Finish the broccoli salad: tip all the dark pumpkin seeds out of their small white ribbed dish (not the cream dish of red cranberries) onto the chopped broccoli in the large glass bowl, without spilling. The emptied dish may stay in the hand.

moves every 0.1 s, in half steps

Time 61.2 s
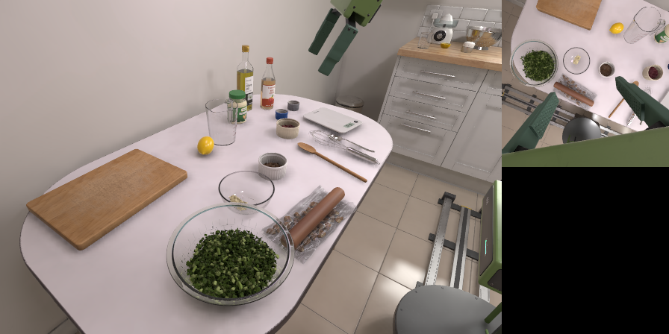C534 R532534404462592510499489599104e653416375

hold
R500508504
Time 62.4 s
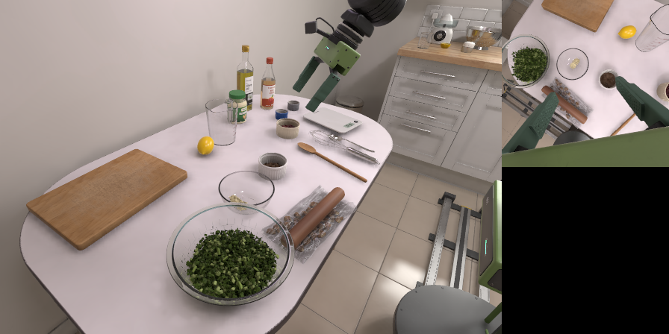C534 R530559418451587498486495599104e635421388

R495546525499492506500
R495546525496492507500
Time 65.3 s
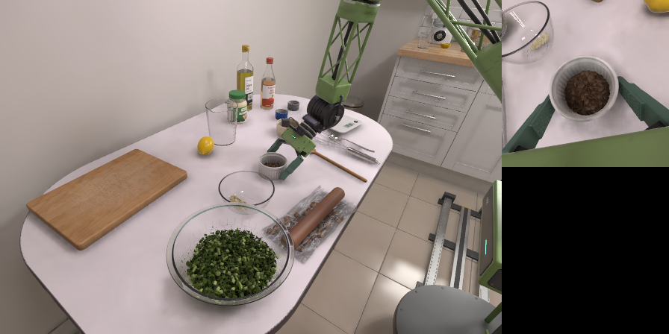C534 R518629442436570469456500590104e579472447

R500500500
R500498500500500500460
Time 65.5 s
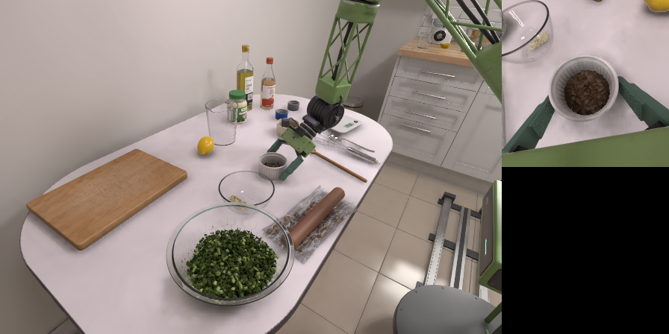C534 R518629442436570469456500590104e578472447

R500500500500500500460
R500500500500500500460
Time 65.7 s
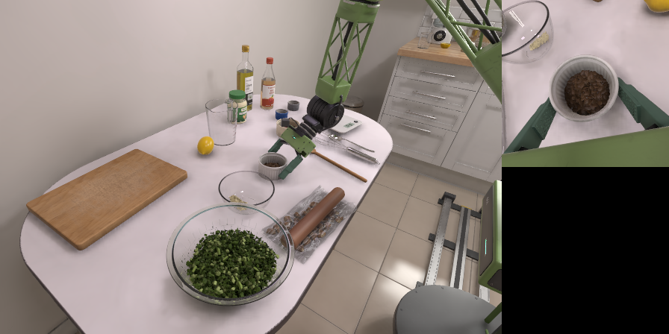C534 R518629442436570469456500590096e579472447

R500500500500500500460
R500500500500500500490
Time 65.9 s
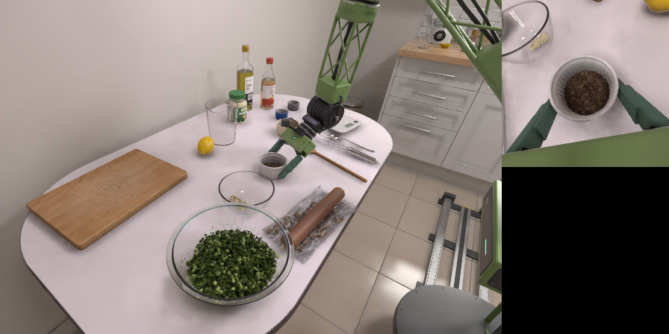C534 R518629442436570469456500590091e579472447

R500500500500500500490
R500500500500500500490
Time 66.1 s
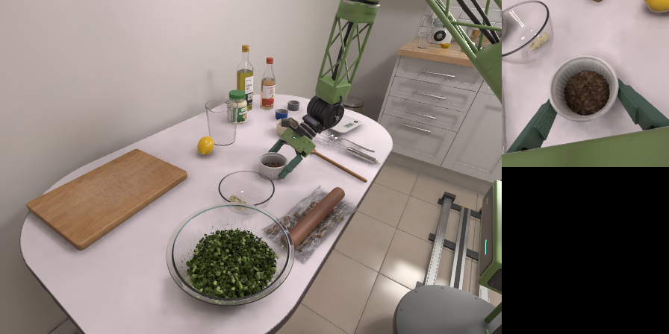C534 R518629442436570469456500590091e579472447

hold
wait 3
R500488500
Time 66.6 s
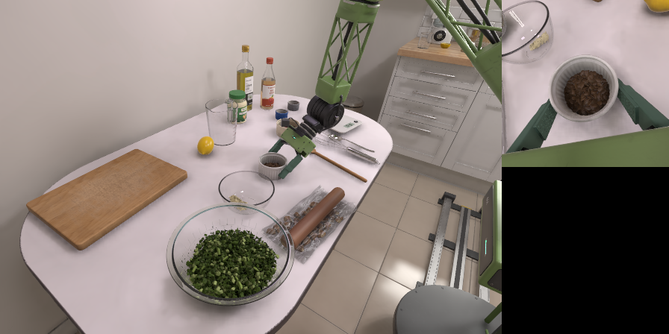C534 R518629442436570469456500590091e579472447

R500474500
R498448499500502500500
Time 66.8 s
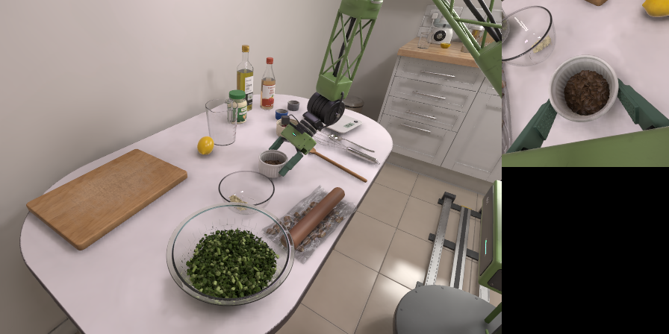C534 R518626442436570469456500590091e580470445

R498428499
R499408495
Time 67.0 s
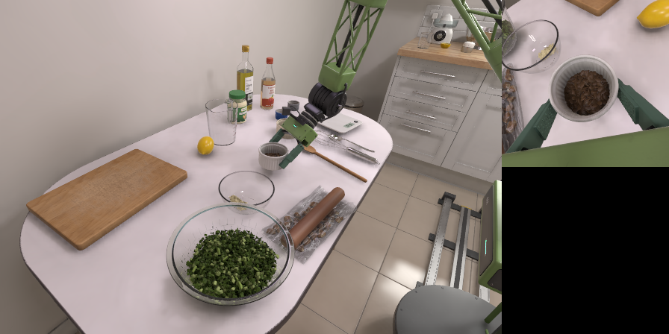C534 R518617442436570469457500590091e584464442

R496400491
R489398479
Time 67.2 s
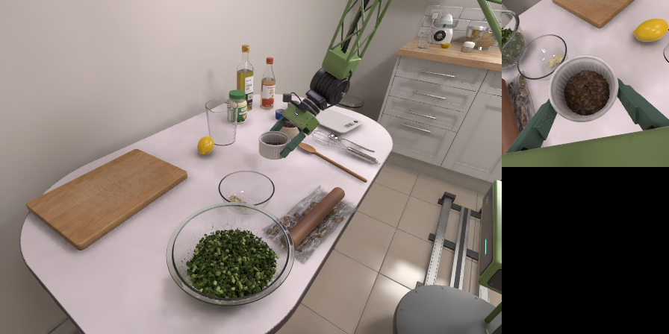C534 R517609441436570469457500590091e591456436

R484408472
R481442465
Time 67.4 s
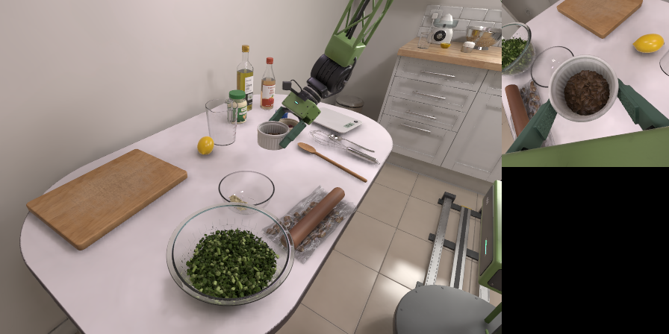C534 R515597437436570470457500590091e596449429

R481474465
R486494477
